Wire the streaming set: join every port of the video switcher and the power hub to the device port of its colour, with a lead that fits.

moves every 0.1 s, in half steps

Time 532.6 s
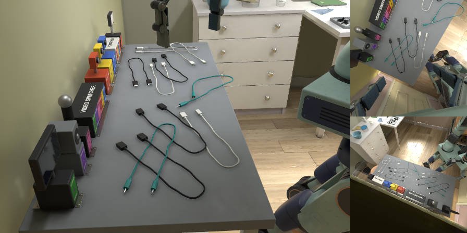C530 R507552415500600500571500570138e589457435

R500500500500500500496
R497504497501494502500
R493512495503486503490
R489518493504480505500
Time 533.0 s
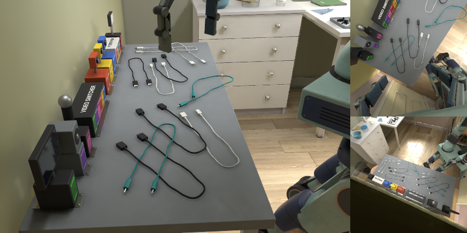C530 R506554414498600501566501575128e588458435

R487524490505474506492
R485528489505468506500
R485528489504466507491
R484528487505466509500
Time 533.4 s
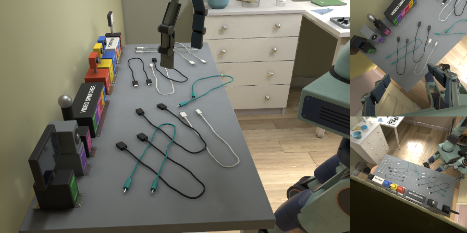C530 R502560412492600503546500589114e586458436

R484530487505464509491
R484532487503464510500
R487530490502466512491
R485528489502466512500
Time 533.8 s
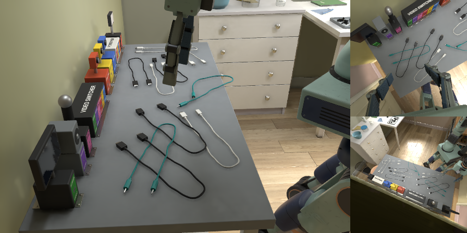C530 R499567409484599503520500598099e584459436

R485530489501466510491
R485532489501466510500
R487530490501464510491
R487530490501464510500
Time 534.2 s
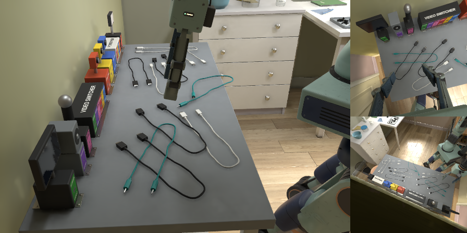C530 R496574407476597498493500600085e581460438

R485530489498464510491
R485532489498464510500
R485530492498466510492
R487530490495466509500
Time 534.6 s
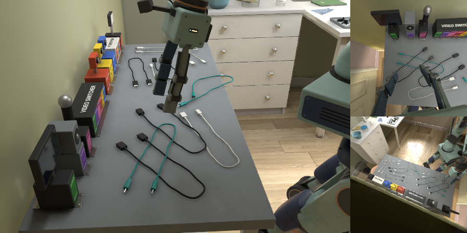C530 R493580405472595491470500595072e577462442

R487530490495464509492
R488532492495464509500
R487530490495466509491e468526550
R485530492495466509500
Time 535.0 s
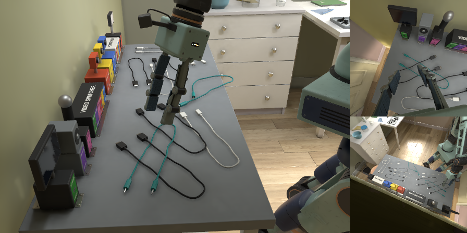C530 R490587402469592478443500582056e571466451

R486532493494464508491
R486532493492464506500
R484530493492466506491
R485530492492466506500
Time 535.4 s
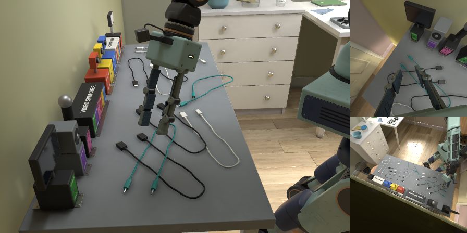C530 R487594401471590467425500566043e563476465

R485532492491464508491
R485532494491464508500
R485530494491466505492
R482532491491466505500
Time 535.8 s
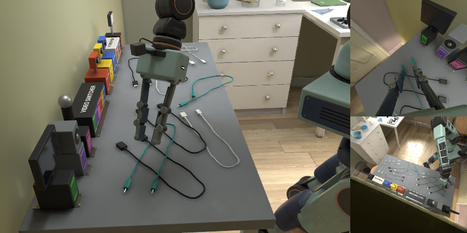C530 R483601399479586453409500541028e555493480

R480536491490466503495
R470544486491468502500
R459550479494474502500
R460548476496482501500
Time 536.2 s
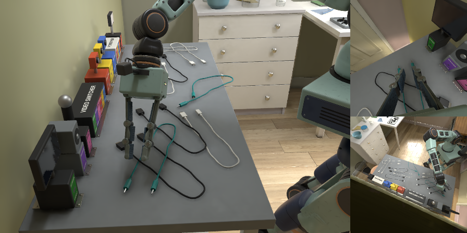C530 R477610396489583445402501521024e546515486

R469534484
R482518491500500503500
R493506495
hold
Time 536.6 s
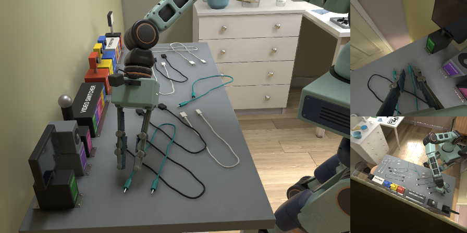C530 R472615394490582443402500517024e542521484

hold
hold
R498510494500502500495
R494522487
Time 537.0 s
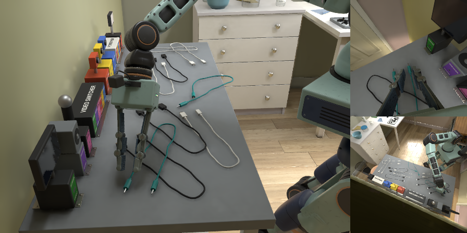C530 R472617393489582444402500518022e541521484

R493532482500502500500
R494536484498504501500
R497530490
R499522496
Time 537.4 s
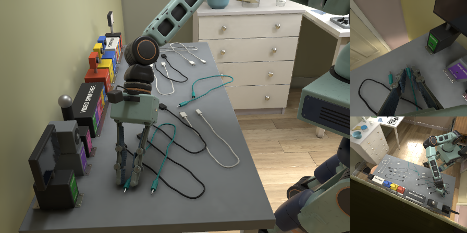C530 R471623390488581443402500520019e538525481

R500512500
hold
R500512500502500499500
hold
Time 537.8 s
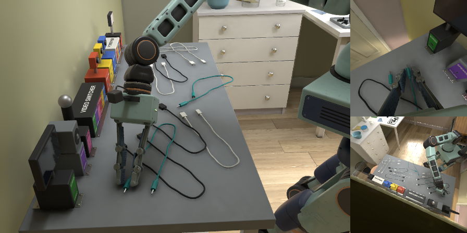C530 R471623390488581443402500520019e538526481

hold
R501508504
R502504506
R504504507
hold
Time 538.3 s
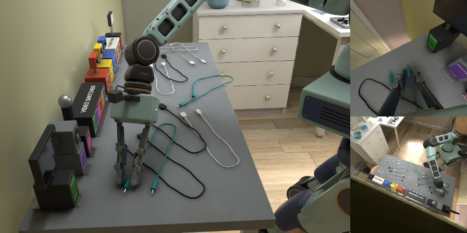C530 R471623391488581443402500520019e538525482

R501504504
R500504503502500499481
hold
hold
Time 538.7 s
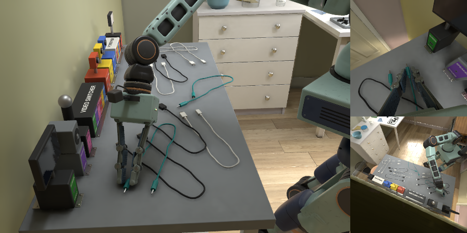C530 R471623391488582443402500520011e538525482

R504502502
hold
hold
hold
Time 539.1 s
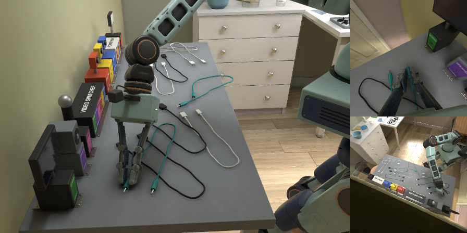C530 R471623391488582443402500520010e539525482

hold
R500484500
R501464502500502500500e509482505
R498446504500510500500
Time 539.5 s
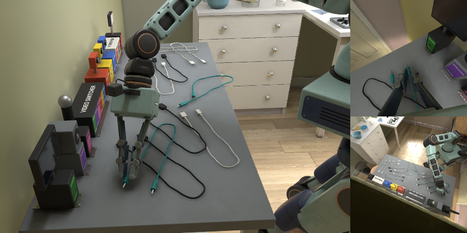C530 R471618391487582444402500522010e540523482

R497440505500520500500
R496454508500528500500
R496476511500532500500
R495492512500536500500
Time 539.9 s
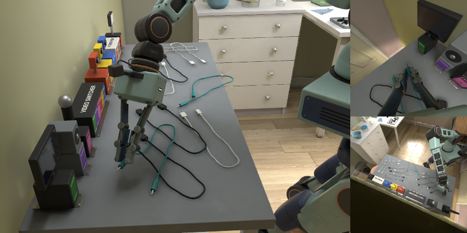C530 R470610393475582448410500543010e544509480

R495498509500536500500
R496500511500536500500
R495500512502536499500
R495500512502536499500
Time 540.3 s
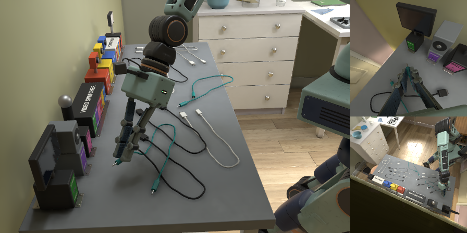C530 R469610396464582455422500563010e546494469

R496500511502536499500
R496500511500538500500
R495500512500538500500
R493500514502536499500
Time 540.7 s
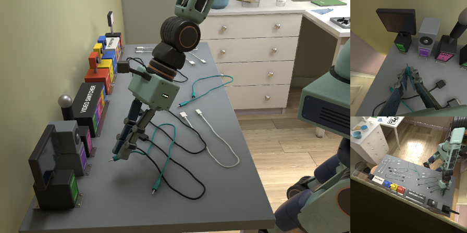C530 R468610398452582468446501584010e547483449

R493500514502536499500
R495500512502538499500
R495500512502538499500
R493500511503536500500
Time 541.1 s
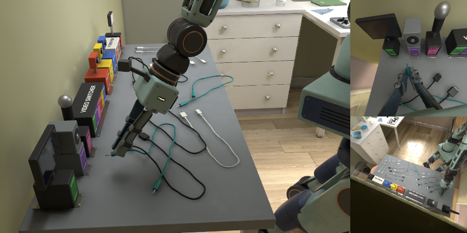C530 R467610401446582482471501596010e549478429

R492504512503536500500
R485512513500536500500
R476522509500532500500
R470532504503518500500
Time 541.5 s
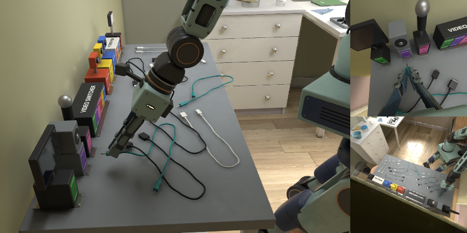C530 R463613403443582496494501600010e550480411

R466534500503506500500
R474524500
R486510499
R496500498
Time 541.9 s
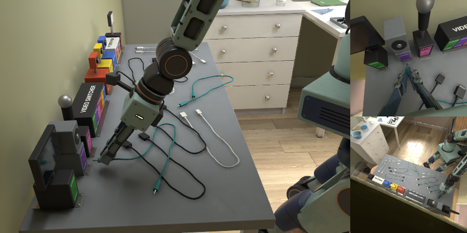C530 R458617403443582497496500600010e545485407

hold
R498500501
hold
hold
hold
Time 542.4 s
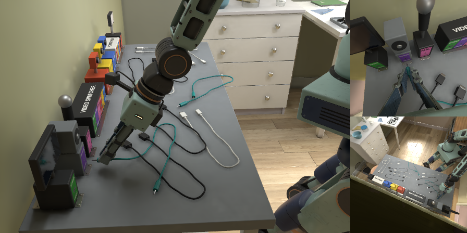C530 R458617403443582497496500600010e545486407

R493498501498502501500
R486496499498502504500
R483496498
R486496499
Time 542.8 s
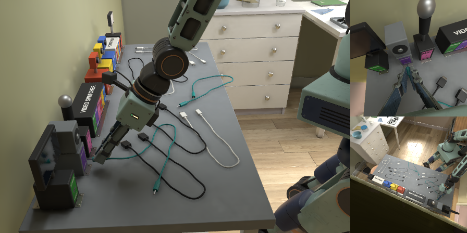C530 R455616403441581497496501600010e545486408

R487498500
R489500499
R489502499
R484500500
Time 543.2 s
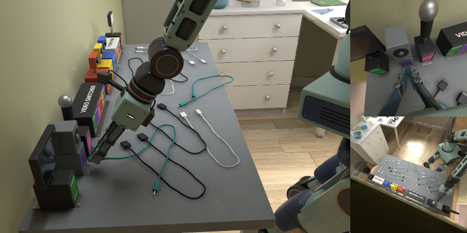C530 R453616403442581497496501600010e544487408

R479500499
R474500500
R469500500
R466500500
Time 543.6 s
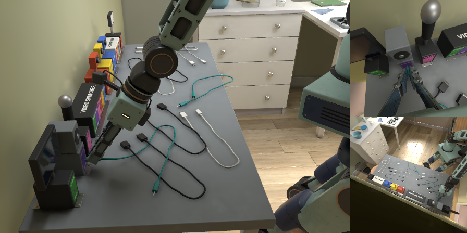C530 R451616403443582497496501600010e543488408

hold
hold
R469500500
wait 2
R466500500
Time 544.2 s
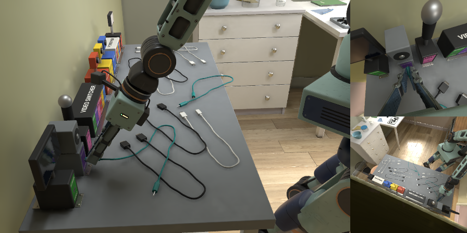C530 R451616402444583497496501600010e542489408

R462500501
hold
hold
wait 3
R457500499
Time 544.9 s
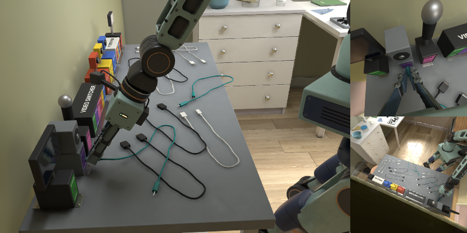C530 R451616402445583497496501600010e542489409

R453502500
R453500500
R453498500
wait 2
R453500500
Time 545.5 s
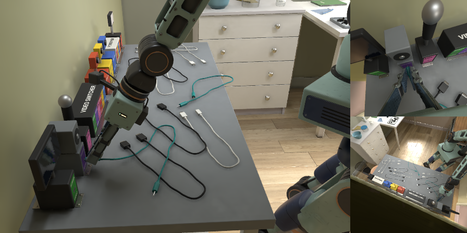C530 R451616402446584497496501600010e542489409

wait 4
R451500497
R448500497
R448500499
R447500502
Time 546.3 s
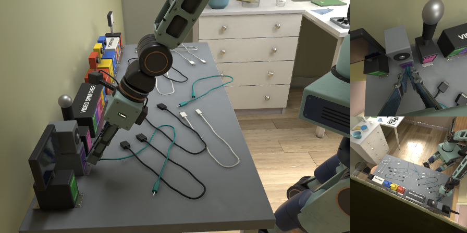C530 R451617402446584498496500600010e542489409

hold
R448498499
hold
hold
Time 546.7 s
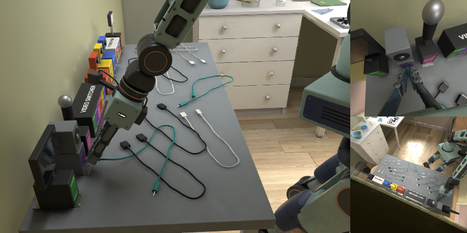C530 R451617402446584497496501600010e542489409

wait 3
R449498498
R448498497
R448498499
R447498502
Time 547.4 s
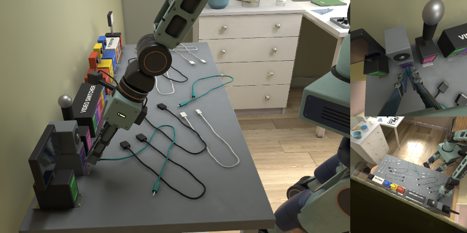C530 R451617402446584497496501600010e542489409

hold
R448498499
hold
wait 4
R446502501
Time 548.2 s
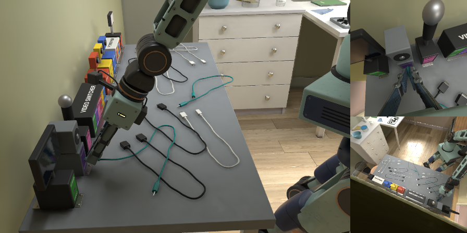C530 R451617402446584497496501600010e542489409

R445502499
R445500499
R445496499
hold
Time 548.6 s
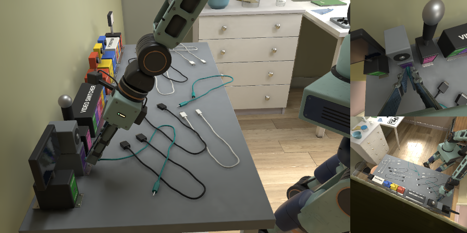C530 R450617402446584497496501600010e542489409

R446498501
R448500499
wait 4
R448502499
hold
R446500501
R446496501
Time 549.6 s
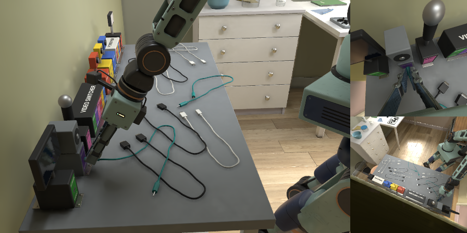C530 R450616402447585497496501600010e541489409

hold
R446498501
hold
R446500501
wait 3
R474500500
